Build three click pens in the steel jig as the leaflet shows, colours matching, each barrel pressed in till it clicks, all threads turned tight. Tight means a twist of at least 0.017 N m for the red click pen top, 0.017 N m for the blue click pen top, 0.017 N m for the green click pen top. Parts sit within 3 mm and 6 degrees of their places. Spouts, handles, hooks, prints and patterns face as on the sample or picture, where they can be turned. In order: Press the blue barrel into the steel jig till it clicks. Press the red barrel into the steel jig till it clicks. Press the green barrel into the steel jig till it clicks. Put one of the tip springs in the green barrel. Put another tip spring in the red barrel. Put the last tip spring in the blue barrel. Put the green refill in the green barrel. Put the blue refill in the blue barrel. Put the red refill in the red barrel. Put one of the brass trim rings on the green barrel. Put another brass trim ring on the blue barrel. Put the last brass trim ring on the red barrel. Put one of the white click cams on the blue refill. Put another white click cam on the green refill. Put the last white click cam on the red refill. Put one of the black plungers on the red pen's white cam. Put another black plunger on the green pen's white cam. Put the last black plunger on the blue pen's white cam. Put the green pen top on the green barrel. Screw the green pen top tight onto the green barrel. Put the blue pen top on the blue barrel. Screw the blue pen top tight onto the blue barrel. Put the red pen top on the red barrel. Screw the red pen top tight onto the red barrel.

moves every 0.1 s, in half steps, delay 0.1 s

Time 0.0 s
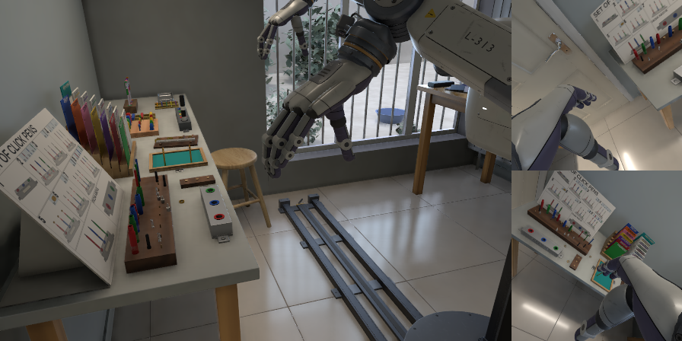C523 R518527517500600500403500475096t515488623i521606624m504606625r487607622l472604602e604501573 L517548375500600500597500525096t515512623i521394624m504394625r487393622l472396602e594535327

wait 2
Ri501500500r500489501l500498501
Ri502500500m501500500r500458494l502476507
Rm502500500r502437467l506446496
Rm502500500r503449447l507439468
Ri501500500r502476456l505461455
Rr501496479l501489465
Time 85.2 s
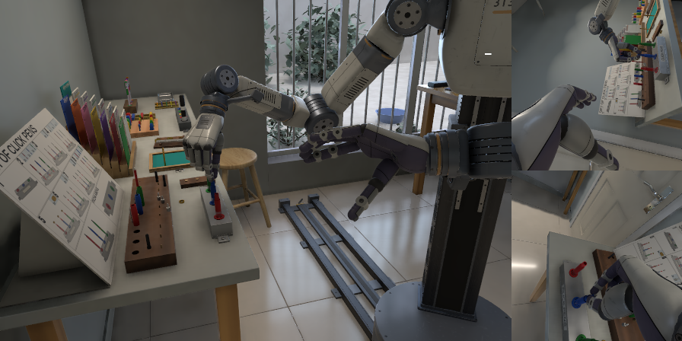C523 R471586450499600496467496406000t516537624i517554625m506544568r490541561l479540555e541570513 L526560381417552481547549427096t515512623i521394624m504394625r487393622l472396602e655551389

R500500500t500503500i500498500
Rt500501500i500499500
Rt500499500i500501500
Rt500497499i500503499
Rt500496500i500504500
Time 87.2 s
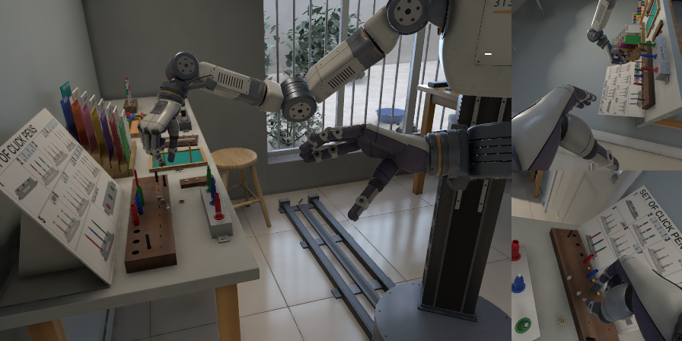C523 R438579462500600499444499417006t515532624i516562625m506544574r490540566l479539560e521553508 L526560381417552481547549427096t515512623i521394624m504394625r487393622l472396602e655551389

R415506531502516502500
R429506525502512502500
R446508521
R469508512
hold
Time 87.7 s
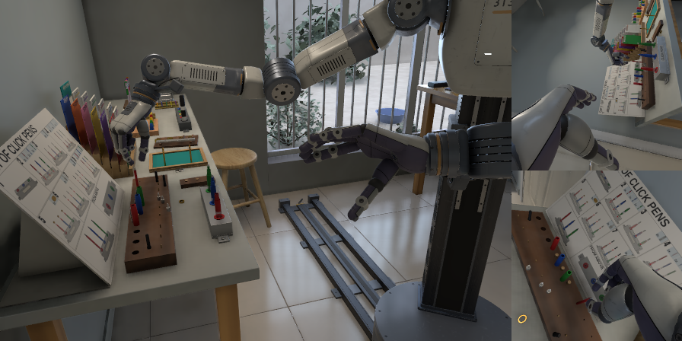C523 R421581469501600500435500424006t515532624i516562625m506544574r490540566l479539560e513542503 L526560381417552481547549427096t515512623i521394624m504394625r487393622l472396602e655551389

hold
hold
R502518498
R502534498
R502538498
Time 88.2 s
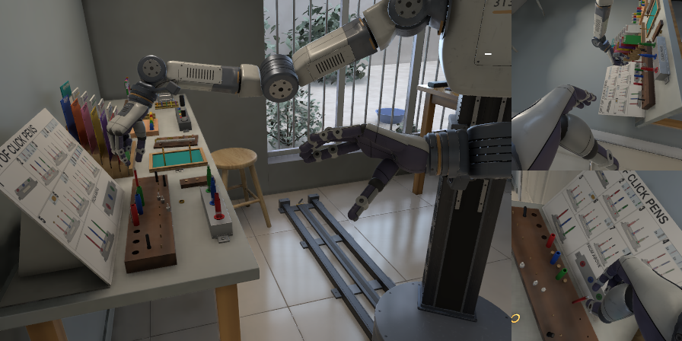C523 R420583469500600500435500424006t515532624i516562625m506544574r490540566l479539560e513542502 L526560381417552481547549427096t515512623i521394624m504394625r487393622l472396602e655551389

R498524500
R500512500
R500504500
hold
hold
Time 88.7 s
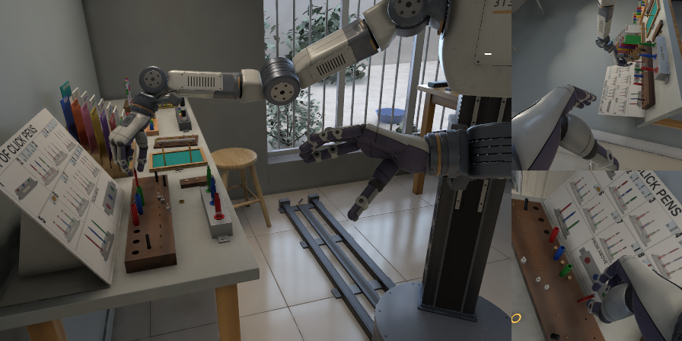C523 R420588469500600500435500424006t515532624i516562625m506544574r490540566l479539560e513543501 L526560381417552481547549427096t515512623i521394624m504394625r487393622l472396602e655551389

Rt500505500i500497500
hold
Ri500497500
Rt500503500i500497500
Ri500497500
Rt500503499i500498499m500500499r500500499l500500499
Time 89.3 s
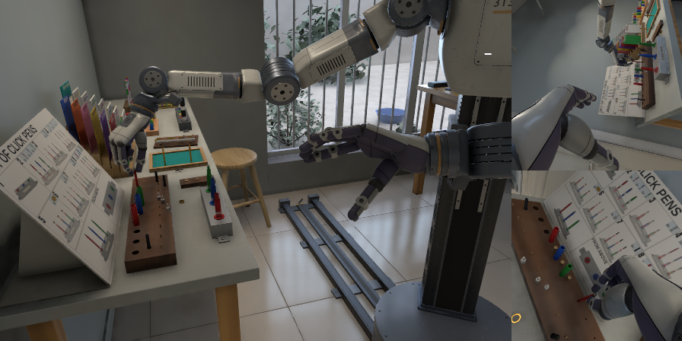C523 R420588469500600500435500424000t515537624i516558625m506544574r490540566l479539560e513543501 L526560381417552481547549427096t515512623i521394624m504394625r487393622l472396602e655551389

Rt500501500i500498500m500499500r499500500l501500500
Rt500503499i500497499m500500499r500500499l500500499
R500490500t500503499m500500497r500500498l500500498
R500476500t500504499m500500497r500500497
R502452500m500500497r500500497l501500497
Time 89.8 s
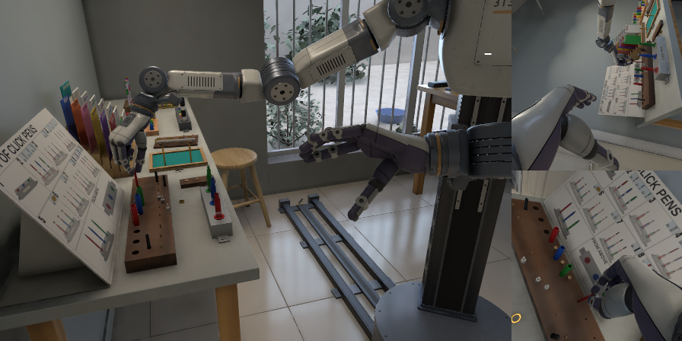C523 R420587469500600500435500424000t515539624i516556625m507544572r490540564l478539558e513542502 L526560381417552481547549427096t515512623i521394624m504394625r487393622l472396602e655551389

R504432498m500500497l501501498
R519422488500496502500r500501498
R543432472500490500500l500501499
R567452457498486500500
R580472447498482500500
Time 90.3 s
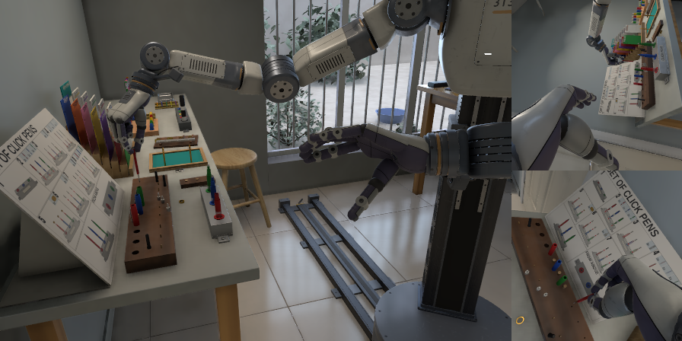C523 R425571465499600500439500421000t515539624i516557625m507544569r490541561l479540556e515544506 L526560381417552481547549427096t515512623i521394624m504394625r487393622l472396602e655551389

R585486443498482500500
R587490440498480500500
R587492442498480498500
R587492442498480498500
R587492440498480500500
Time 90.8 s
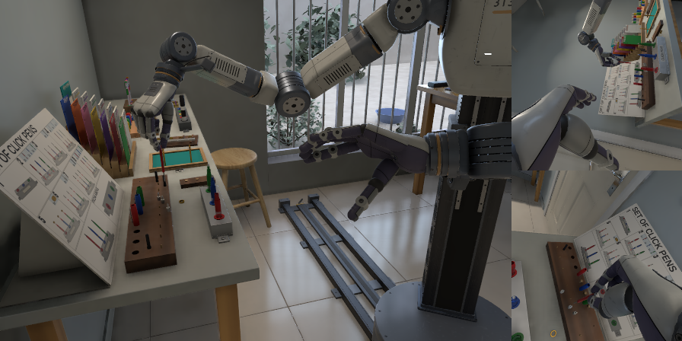C523 R447567451498600499452498412000t515539624i516557625m507544569r490541561l479540555e523555507 L526560381417552481547549427096t515512623i521394624m504394625r487393622l472396602e655551389

R589494440498482500500
R585492443498484498500
R582492445498486498500
R571492453498490498500e518522484
R559494460498494500500
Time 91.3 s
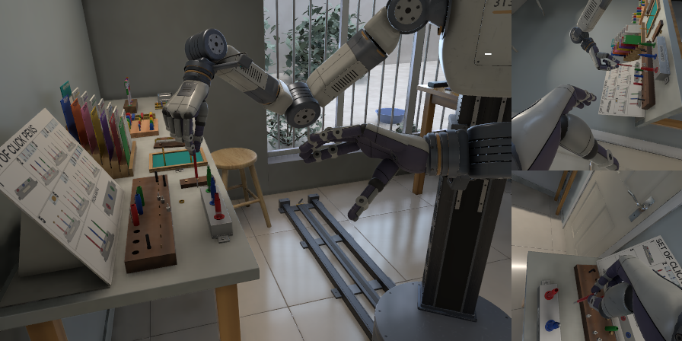C523 R468565437498600497465496406000t515539624i516557625m507544569r490541561l479540555e528562505 L526560381417552481547549427096t515512623i521394624m504394625r487393622l472396602e655551389

R539496473
R519500488500498498500
hold
hold
hold
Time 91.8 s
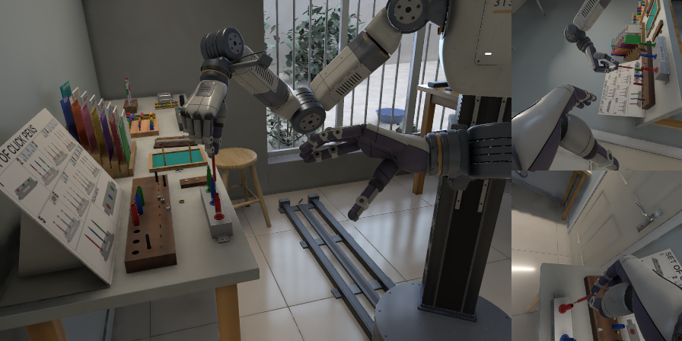C523 R475564433499600496467496406000t515539624i516557625m507544569r490541561l479540555e529563504 L526560381417552481547549427096t515512623i521394624m504394625r487393622l472396602e655551389

R500502502
R501508504502500498500
R501522504
R498532502
R500538500
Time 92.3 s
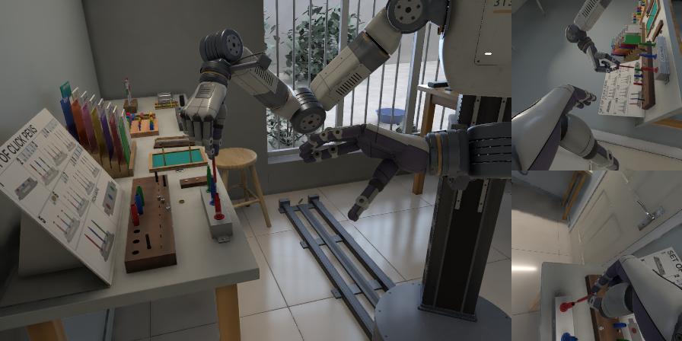C523 R475567433500600497467497406000t515539624i516557625m507544569r490541561l479540555e531564504 L526560381417552481547549427096t515512623i521394624m504394625r487393622l472396602e655551389

R500536500
R500524500
R500510500
hold
hold
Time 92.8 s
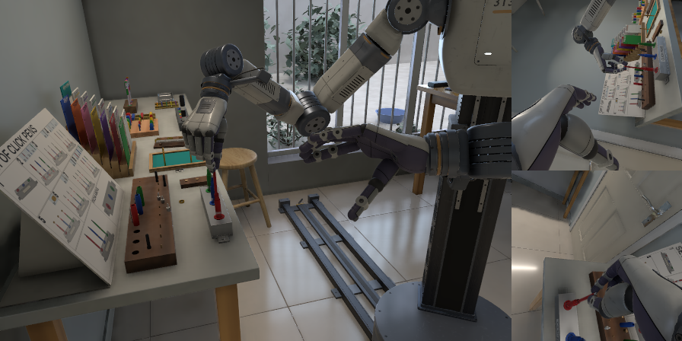C523 R475573433500600497467497406000t515539624i516557625m507544569r490541561l479540555e533566505 L526560381417552481547549427096t515512623i521394624m504394625r487393622l472396602e655551389

hold
R500520500
R500540500
R500552500
R500548500
R500538500t501502499m500500499
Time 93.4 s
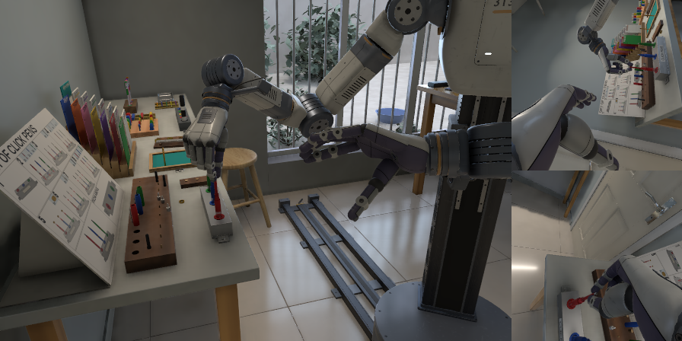C523 R475579433500600497467497406000t515539624i516557625m507544569r490541561l479540555e535568505 L526560381417552481547549427096t515512623i521394624m504394625r487393622l472396602e655551389

R500528500
R500516500
hold
hold
hold
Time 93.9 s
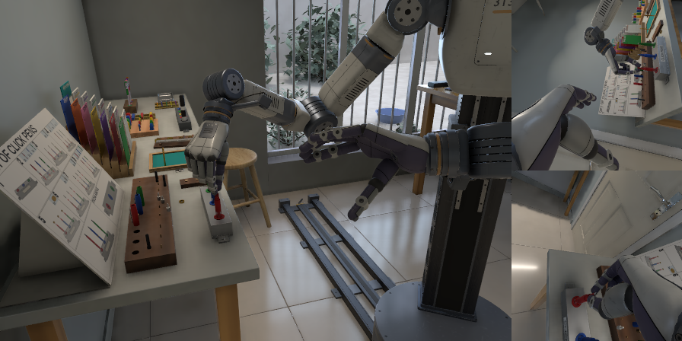C523 R475585433500600497467497406000t515539624i516557625m507544568r490541561l479540555e538570506 L526560381417552481547549427096t515512623i521394624m504394625r487393622l472396602e655551389

hold
Rt500501500i500499500
Rt500499500i500501500
Rt500497500i500503500
Rt500496500i499504500
Rt500497500
Rt500496500m500500502r500500502l500500502
Ri500501500r500499503
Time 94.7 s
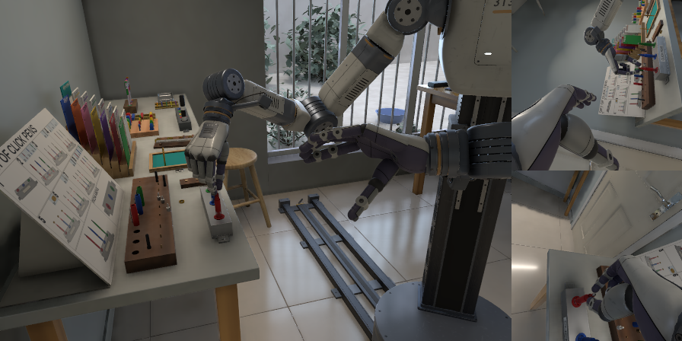C523 R475585433500600497467497406002t515535624i516560625m507544568r490541561l479540555e538570506 L526560381417552481547549427096t515512623i521394624m504394625r487393622l472396602e655551389

R500498500i500501500
R500482500m500500502r500500502l500500502
R500468500t500499500i500501500r500500502
R500462500m499500502
R500468502m499500502l500499501
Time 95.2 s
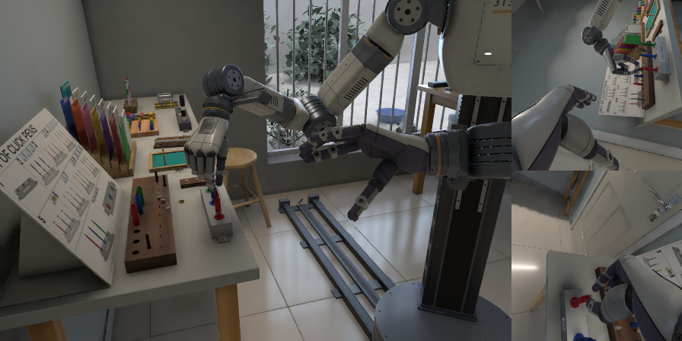C523 R475581433500600497467497406006t515532624i516562625m507544571r490540565l478540559e536568506 L526560381417552481547549427096t515512623i521394624m504394625r487393622l472396602e655551389

R498480500m500500502
R500492500m500500502
R500498500
Rl501500500
hold
Rt500498501i499502501
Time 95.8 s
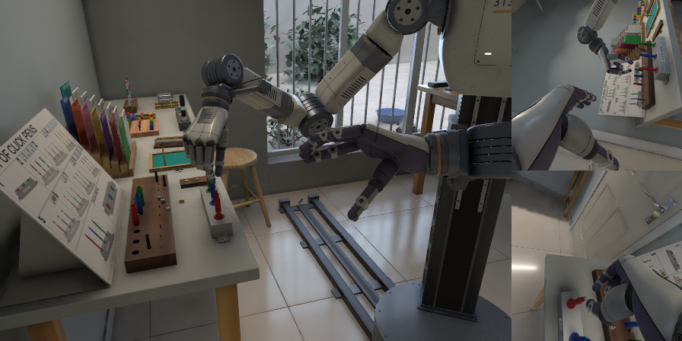C523 R475578434500600497467497406006t515532624i516562625m506544574r490540566l479539559e535568506 L526560381417552481547549427096t515512623i521394624m504394625r487393622l472396602e655551389

Rt500489503i499513503
Rt500475503i499528502
Rt500464499i499536498
Rt500467497i500530496
Ri501517496
hold
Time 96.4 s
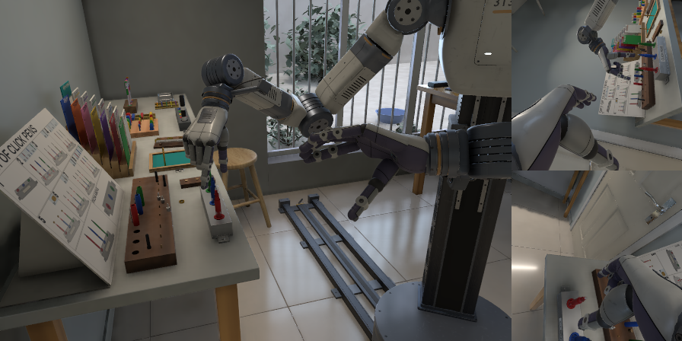C523 R475578434500600497467497406059t515497625i514599625m506544574r490540566l479539559e535568506 L526560381417552481547549427096t515512623i521394624m504394625r487393622l472396602e655551389

hold
hold
hold
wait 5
R483506524500504500500t500504501i500496501
R466514549500510500500t500515501i499482498
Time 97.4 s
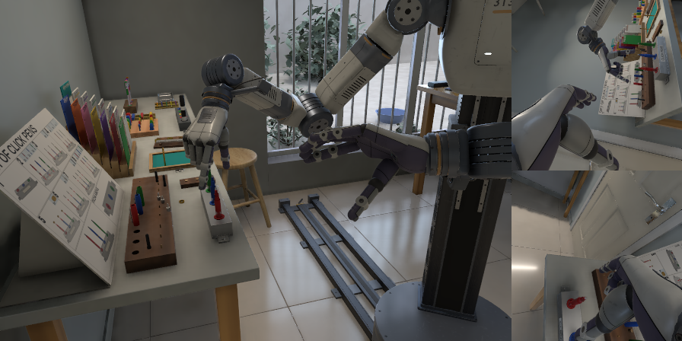C523 R474578435500600497466497406071t515489623i515605624m506544574r490540566l479539559e535567506 L526560380417552481547549427096t515512623i521394624m504394625r487393622l472396602e655551389

R454518566500514500500t500517498i500482497
R451522573502518500500t500514495i500485491
R449520573502520500500t500511489i501487485e506500517
R447520575502522500500t501511485i501489487e506500515
R447520575500524500500t501512488i501490493
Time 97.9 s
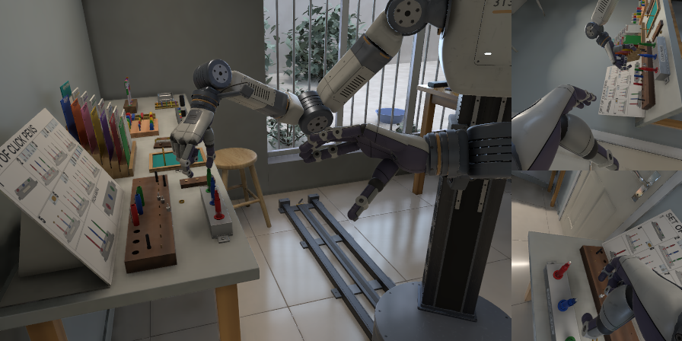C523 R463582451500600498454498411036t515510616i516579612m506544574r490540566l479539559e536567511 L526560381417552481547549427096t515512623i521394624m504394625r487393622l472396602e655551389

R445522578502526502500t501512493i501491498
R447522577502528502500t501510498i501495500
R447522575502528500500t501509499i501495500
R447522575502530500500t500498499i500499499
R447520575502530500500t500498499i501496499m500500499r500500499l500500499
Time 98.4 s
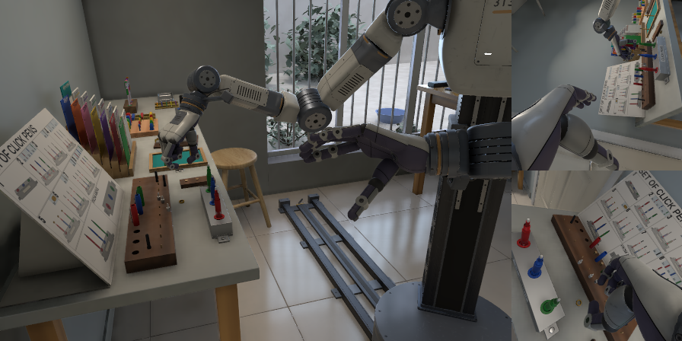C523 R448588472500600499432499426015t517526607i517568608m506544574r490540566l479539559e536566515 L526560381417552481547549427096t515512623i521394624m504394625r487393622l472396602e655551389

R447522577502530500500t501500500i500498500m500499500r500500501l500499500
R447520577500528502500t500503500
R447520575500526502500t500504500m500500501r500500501l500500501
R447522575502526500500t500501499i500497499
R449524571502524500500t500504499i501494498m500500498r500500497l500501498
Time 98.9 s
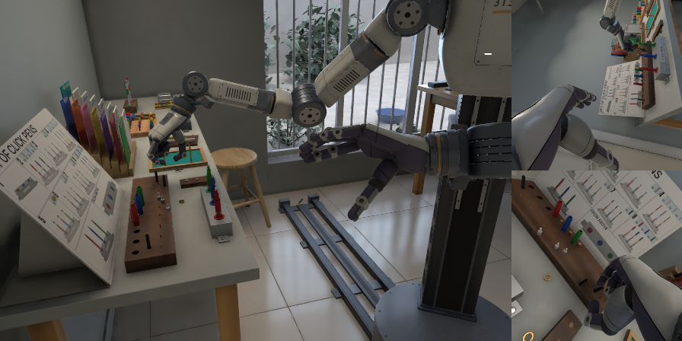C523 R434594491500600499417499445013t517527606i517566608m506543574r490540566l479539560e532562516 L526560381417552481547549427096t515512623i521394624m504394625r487393622l472396602e655551389

R452528569502522500500t500501500i500499500m500501500r500500499l501500500
R458536562502518502500t500504499i500498499m500500499r500500499l500500499
R464542551502514502500t500500501i499503501m500500501r500500501l500500501
R476546533500510500500m500500501
R488544516500506500500l500500501
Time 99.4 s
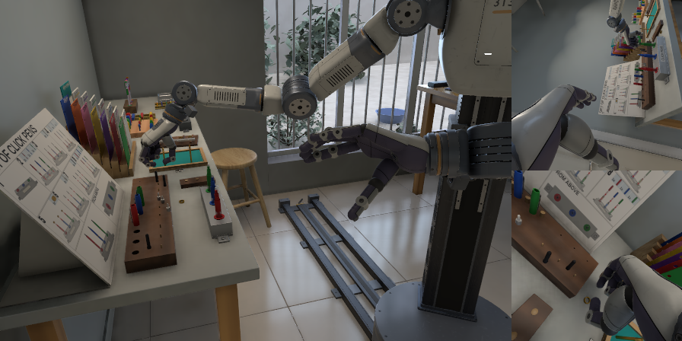C523 R425603505500600500409500458010t517529606i518565607m506543574r490540565l479539559e527556516 L526560381417552481547549427096t515512623i521394624m504394625r487393622l472396602e655551389

R497530506
hold
hold
hold
R500516498
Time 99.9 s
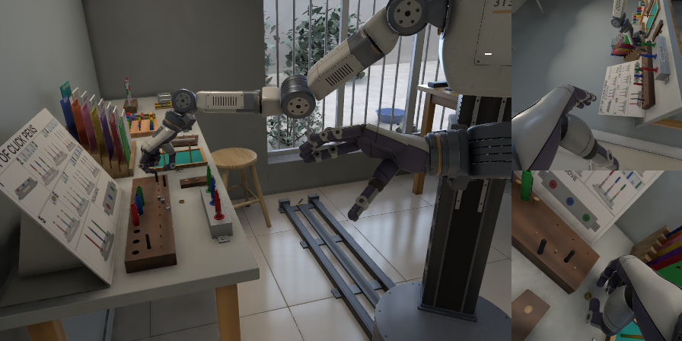C523 R424607506500600500409500459011t517529606i517565608m506544574r490540566l479539560e526556515 L526560381417552481547549427096t515512623i521394624m504394625r487393622l472396602e655551389

R498528498
R498532498
R498522500
R500516500
R500510500
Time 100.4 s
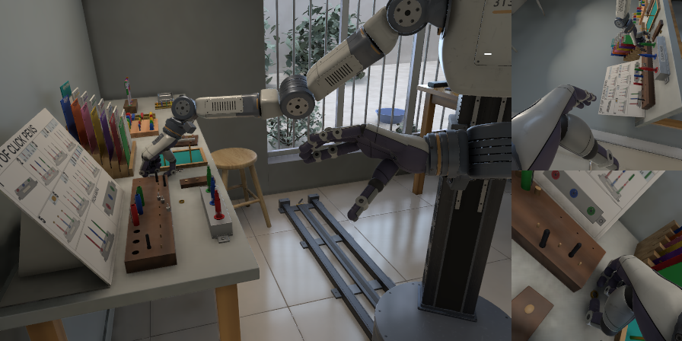C523 R424613506500600500409500458011t517529606i517565608m506544574r490540566l479539560e525556513 L526560381417552481547549427096t515512623i521394624m504394625r487393622l472396602e655551389

hold
R500502500
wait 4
Rt500499500
R502504500i500501501
hold
hold
Rt500505500i500495500
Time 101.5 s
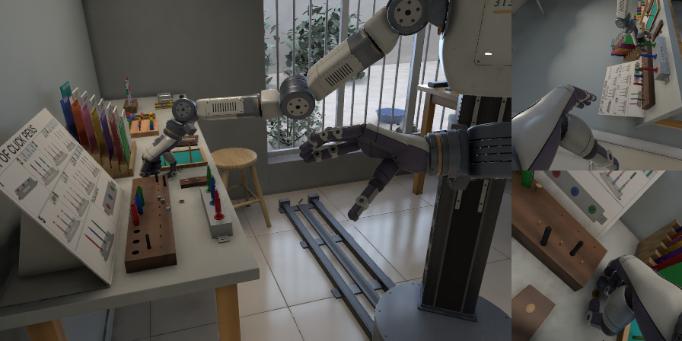C523 R424613506500600500409499459011t517528606i518566608m506544574r490540566l479539560e526556513 L526560381417552481547549427096t515512623i521394624m504394625r487393622l472396602e655551389

R500504500
hold
Ri500496500
Ri500496501
Rt500498500i500496500
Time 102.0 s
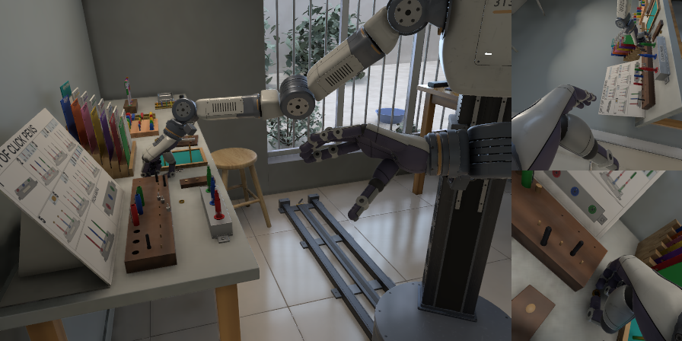C523 R424613506500600500409500458004t517533606i518560607m506544574r490540566l479539560e526556513 L526560381417552481547549427096t515512623i521394624m504394625r487393622l472396602e655551389

Rt500496500i500496500
Ri500495500
hold
Ri500496500
Rt500501500i500500499
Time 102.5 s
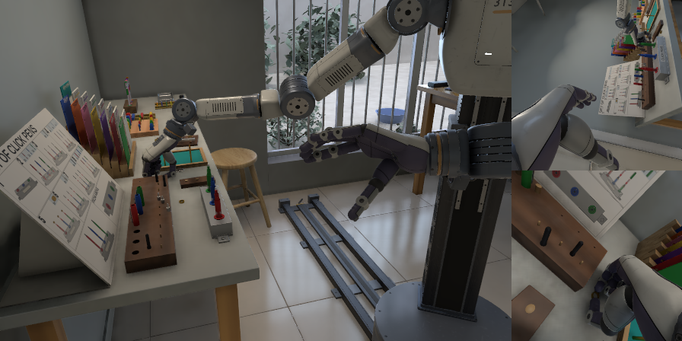C523 R424613506500600500409499459005t517529606i519554608m506544574r490540566l479539560e525556513 L526560381417552481547549427096t515512623i521394624m504394625r487393622l472396602e655551389

Rt501503499i500500499m500500498r500500499l500500498
R500500500i500499499m500500497r500500498
R500492500i500499500m500500497r500500497l501500497
R500480500502498500500t500501500m500500497
R500468500i500497500r500501498
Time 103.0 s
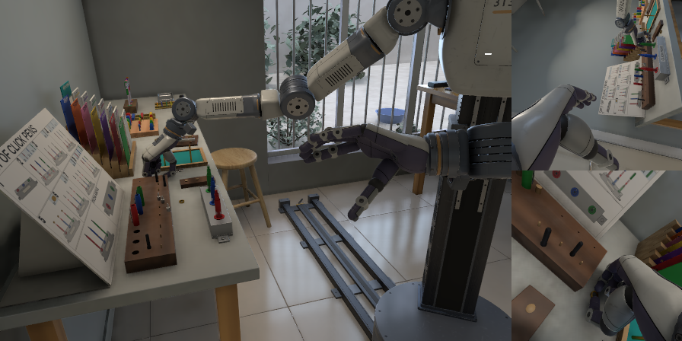C523 R424612506500600500409500458003t518531606i519555608m506544571r490540563l479539557e526556513 L526560381417552481547549427096t515512623i521394624m504394625r487393622l472396602e655551389

R498446500500494500500
R500426500500490500500
R502406498500484500500
R505400495500480500500
R518408482498476500500
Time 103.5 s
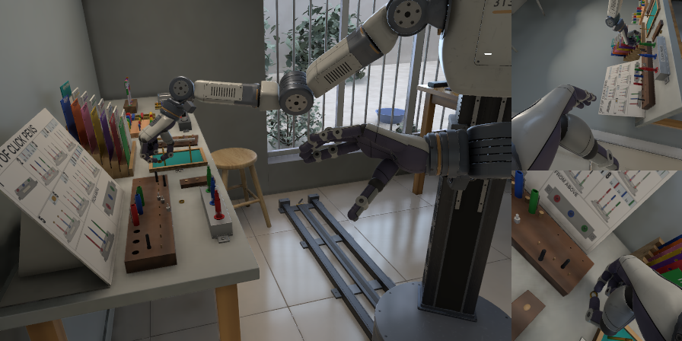C523 R424593505500600501414500449003t518531607i519555609m506544570r491541562l479539556e525553518 L526560381417552481547549427096t515512623i521394624m504394625r487393622l472396602e655551389

R541432460500474500500
R563460441500474498500
R574482432500472498500
R575498428500472498500
R575504428500472498500
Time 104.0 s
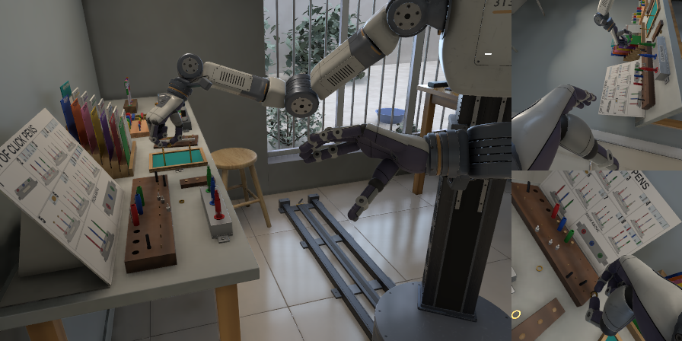C523 R437583494499600501426500432003t518531607i519555609m506544570r491541562l479539556e529557520 L526560381417552481547549427096t515512623i521394624m504394625r487393622l472396602e655551389

R577504426498474498500
R579502425498474498500
R575502428500478498500t499501499i501497498l500501499
R570502433500482500500e531530488
R563506439498486500500
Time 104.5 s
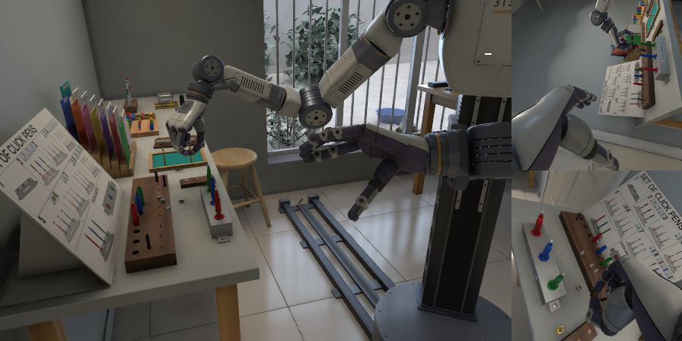C523 R458583474499600501443500418003t517531607i519554608m506544570r491541562l479540556e540567519 L526560381417552481547549427096t515512623i521394624m504394625r487393622l472396602e655551389

R550510451498492498500
R532510468500496498500
hold
R503502496
R500500500
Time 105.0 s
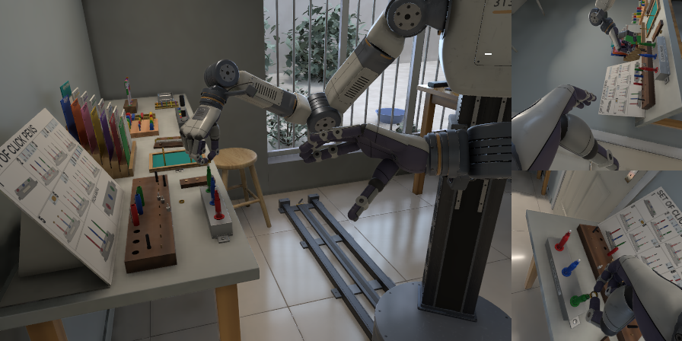C523 R465585467500600501447500415003t517531607i519554608m506544570r490541562l479540556e544570518 L526560381417552481547549427096t515512623i521394624m504394625r487393622l472396602e655551389

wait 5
R498498500
hold
R500500500
hold
hold
R500502498493500495500
R500504498489500491500
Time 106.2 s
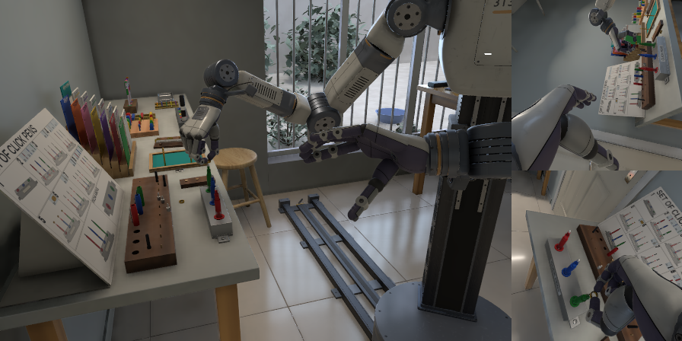C523 R465585467500600500447500415003t517531607i519554608m506544570r490541562l479540556e543570518 L526560381417552481547549427096t515512623i521394624m504394625r487393622l472396602e655551389

R498508498491500493500
R500514500
R500520500
R500522500
R500514500
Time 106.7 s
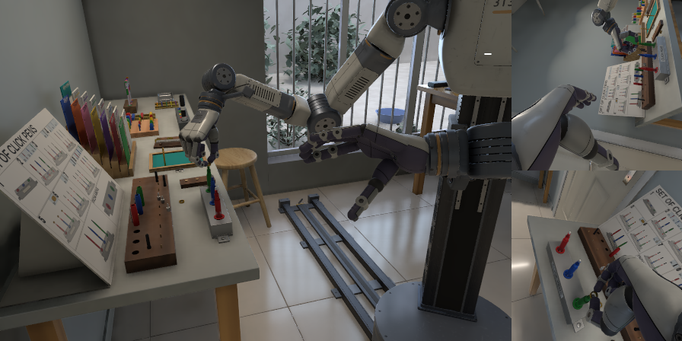C523 R465588466504600495447498415003t517531607i519554608m506544570r490541562l479540556e544571517 L526560381417552481547549427096t515512623i521394624m504394625r487393622l472396602e655551389

hold
R500500500
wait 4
R500504500
R500508500
R500512500
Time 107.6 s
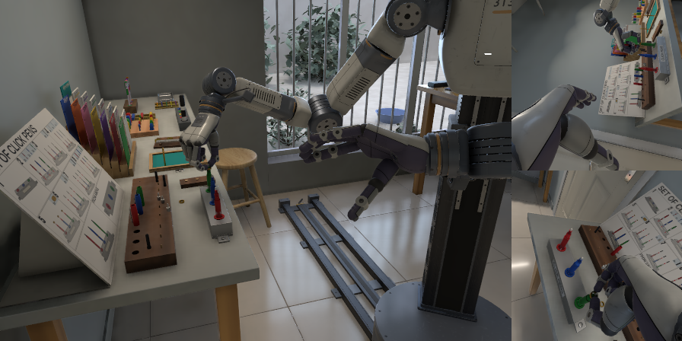C523 R465589466504600495447498415003t517531607i519554608m506544570r490541562l479540556e545571517 L526560381417552481547549427096t515512623i521394624m504394625r487393622l472396602e655551389

R500510500
R500506500
hold
hold
Ri500498498
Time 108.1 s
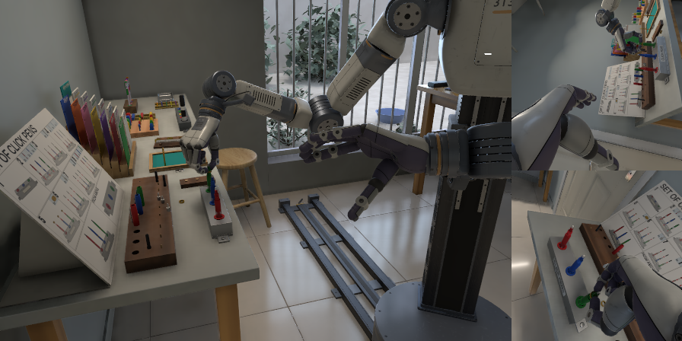C523 R465591466504600495447498415003t517531607i519554608m506544570r490541562l479540556e545572516 L526560381417552481547549427096t515512623i521394624m504394625r487393622l472396602e655551389

Rt500501500i500499500
Rt500499500i500501500
Rt500496501i500503500
Rt500494501i500506500
Rt500496500i499510500m500500502r500500502l500500502
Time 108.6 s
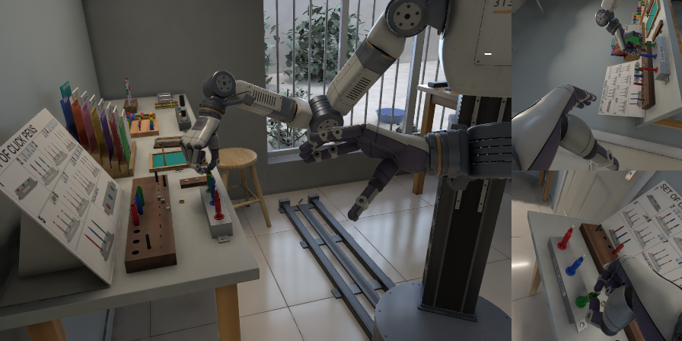C523 R465591466504600495447498415008t517528607i519557608m506544570r490541562l479540556e545572516 L526560381417552481547549427096t515512623i521394624m504394625r487393622l472396602e655551389

Rt500500499m500500503
Rt500502499m500500504
R500496500r499500502l500500502
R500472502i499501500
R499452506500506500500l500499501
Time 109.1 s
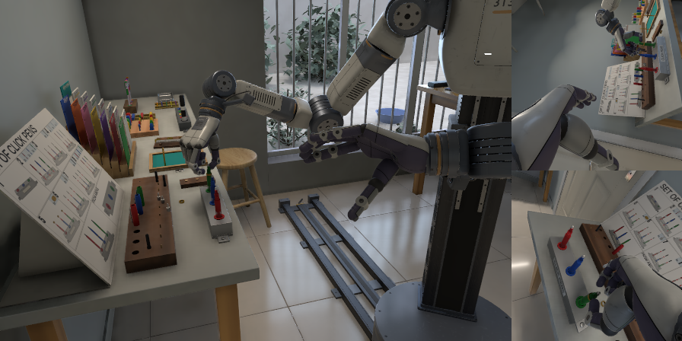C523 R465590466504600495447498415011t517528607i518565608m506544574r490541564l479540558e545572516 L526560381417552481547549427096t515512623i521394624m504394625r487393622l472396602e655551389

R494476533502526502500r500499501l500499501
R490520560502548502500
R489550572504564501500
R489556570506570501500
R490562566506570501500e555534477
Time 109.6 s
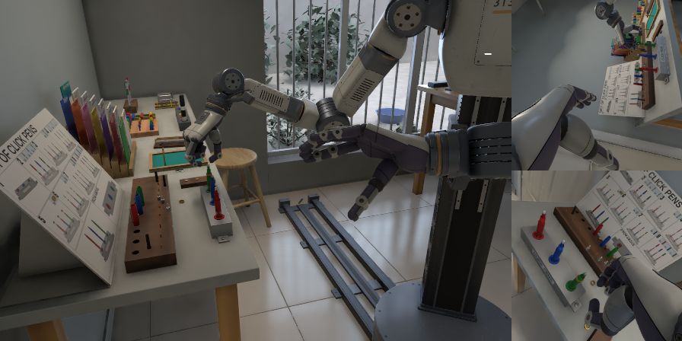C523 R463593480501600497418499443012t517528607i517566608m506544574r490540566l478539560e553575518 L526560381417552481547549427096t515512623i521394624m504394625r487393622l472396602e655551389

R490566560506564501500e549532470
R491564543504544501500
R494558529504526501500
R498536512
hold
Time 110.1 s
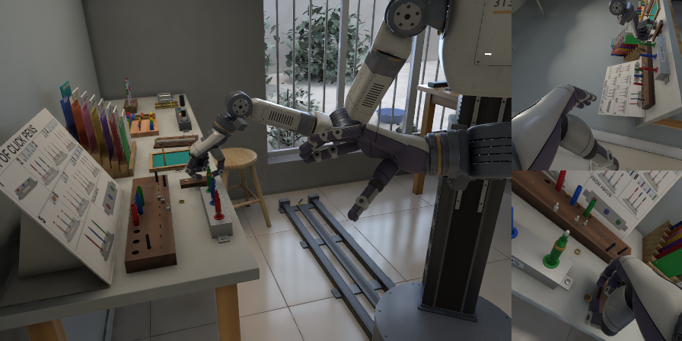C523 R461607490500600500403500475012t517528607i517566608m506544574r490540566l478539560e561581513 L526560381417552481547549427096t515512623i521394624m504394625r487393622l472396602e655551389

hold
R500500500500500500500
R500500500
R500508500
R500520500
R500528500
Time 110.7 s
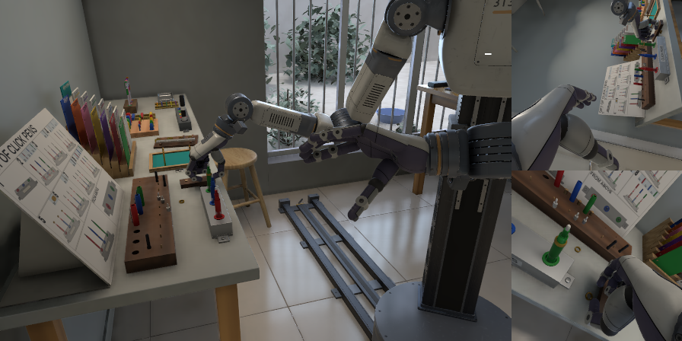C523 R461608490500600500403500475012t517528607i517566608m506544574r490540566l478539560e562581513 L526560381417552481547549427096t515512623i521394624m504394625r487393622l472396602e655551389

R500526500
R498518500
R500512500
R500508500
hold
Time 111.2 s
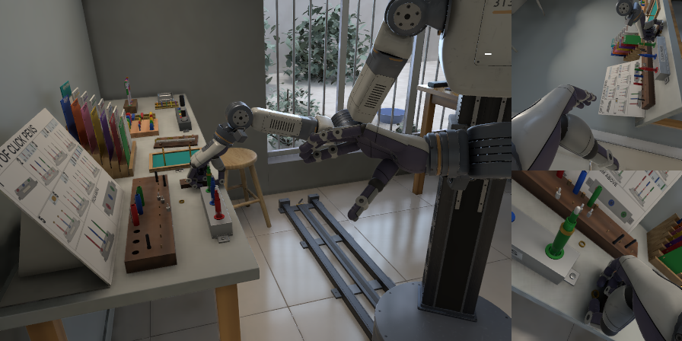C523 R461613490500600500403500475012t517528607i517566608m506544574r490540566l478539560e563581512 L526560381417552481547549427096t515512623i521394624m504394625r487393622l472396602e655551389

hold
Rt500505500i500495500
hold
hold
Ri500495500
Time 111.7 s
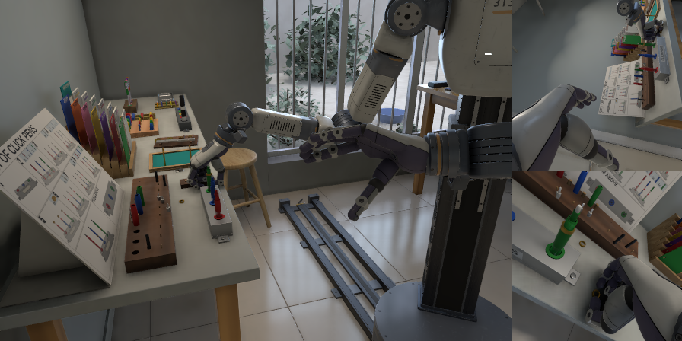C523 R461613490500600500403500475005t517532607i518562608m506544574r490540566l478539560e563581512 L526560381417552481547549427096t515512623i521394624m504394625r487393622l472396602e655551389

Rt500501500
Rt500502500i500495500
Rt500503500i500495501
Rt500500499i500499499
Rm500500498r500501498l501500498
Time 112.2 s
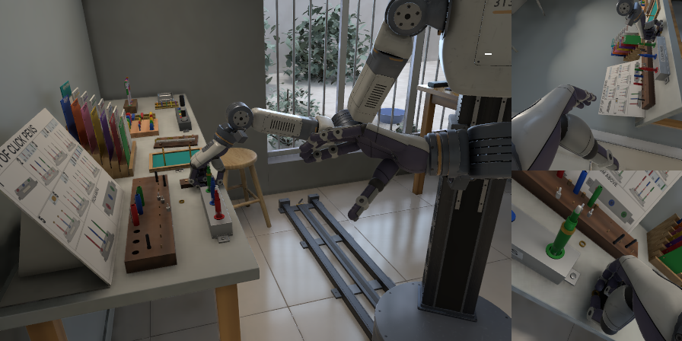C523 R461613490500600500403500475002t517533607i518557608m506544574r490540566l478539560e563581512 L526560381417552481547549427096t515512623i521394624m504394625r487393622l472396602e655551389

R500496500m500500497
R500486500t500502499i500498500m500500497r500500497l501500497
R498468500500498500500m500500498r500500498l500501498
R500452500500492500500m500500498
R498428500500482500500r500501499
